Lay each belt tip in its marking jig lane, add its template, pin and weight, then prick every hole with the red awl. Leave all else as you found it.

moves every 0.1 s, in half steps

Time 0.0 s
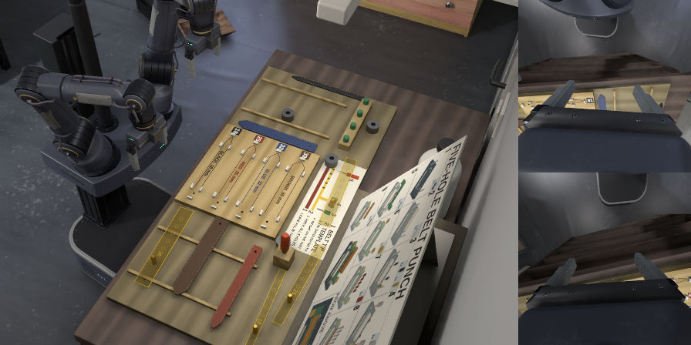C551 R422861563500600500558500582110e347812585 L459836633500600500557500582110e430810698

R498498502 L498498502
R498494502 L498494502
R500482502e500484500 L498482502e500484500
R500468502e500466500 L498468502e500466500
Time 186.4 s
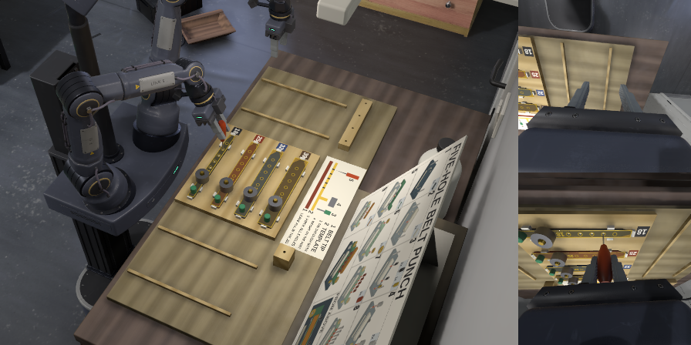C551 R476856580539591485534500594023e390784545 L516838654500600499543501590056e439787663

R500486502
R507480515
R511484529
R509494529
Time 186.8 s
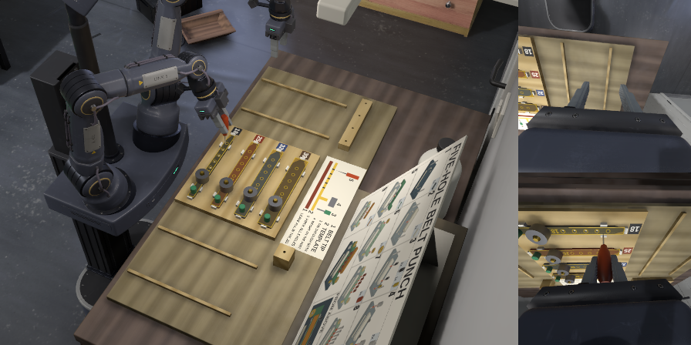C551 R478853584539591486534500594023e392785547 L516839654500600499543501590056e439787663

R506502519
R501508506
R498512502
R496516500
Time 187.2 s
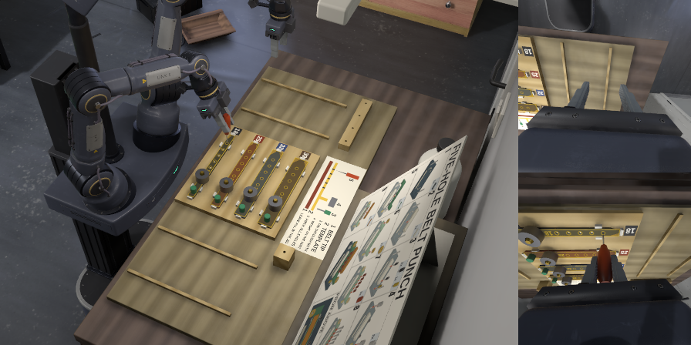C551 R479856586539591486534500594023e394785549 L516839654500600499543501590056e439787663

R496514498
R496496498
R498484498
R505476494
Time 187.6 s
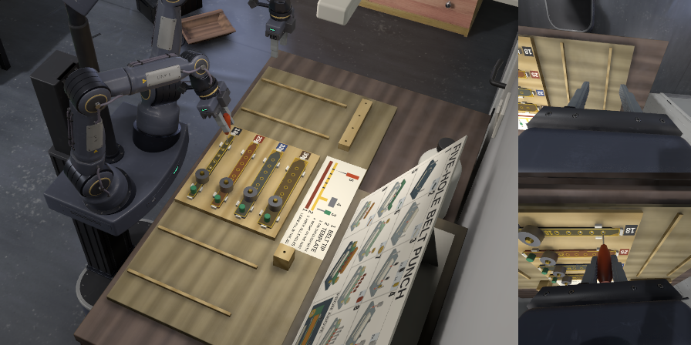C551 R479854586539591486534500594023e394785549 L516839654500600499543501590056e439787663

R511476491
R526482485
R545486476
R557494470
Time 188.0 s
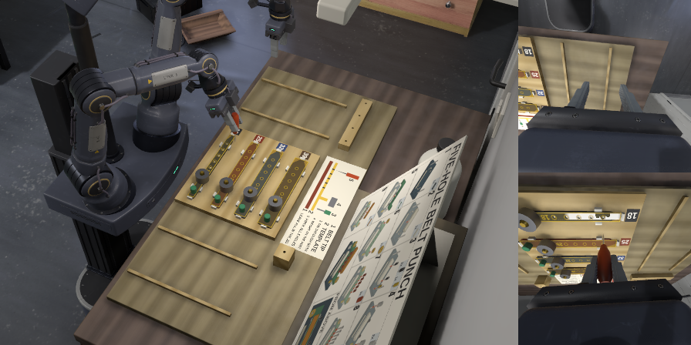C551 R487851582539591486534500594023e397785550 L516838654500600499543501590056e439787663

R562500468e535510512
R545506476500500498500
R524510486
R509508493
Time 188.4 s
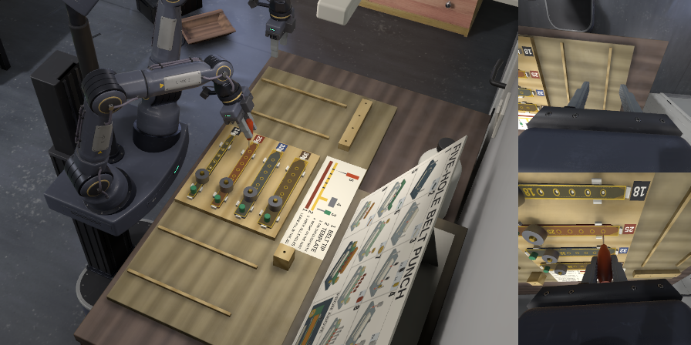C551 R496853578539591486534500594023e403787551 L516838654500600499543501590056e439788663

hold
hold
hold
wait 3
R496508500
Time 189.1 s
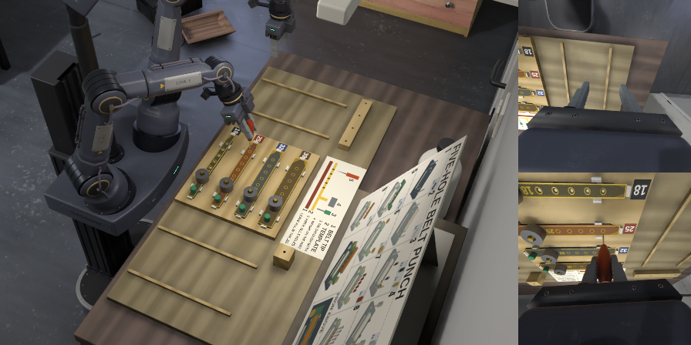C551 R496853578539591486534500594023e403787551 L516839654500600499543501590056e439788663

R496518500
R498522500
R498518500
R496498498
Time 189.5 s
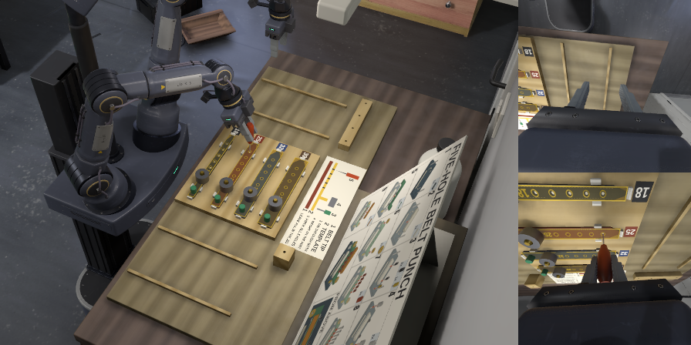C551 R496856578540591486534500594023e404787552 L516838654500600499543501590056e439787663

R496488496
R490482483
R481484470
R481494470
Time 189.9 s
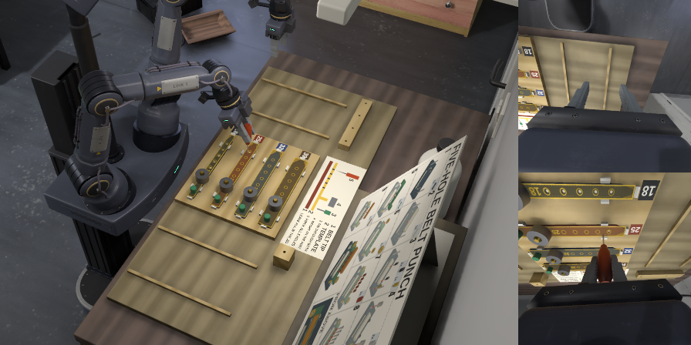C551 R494854575539591486534500594023e401787549 L516839654500600499543501590056e439788663

R488502479
R495508489
R496512496
R496516500
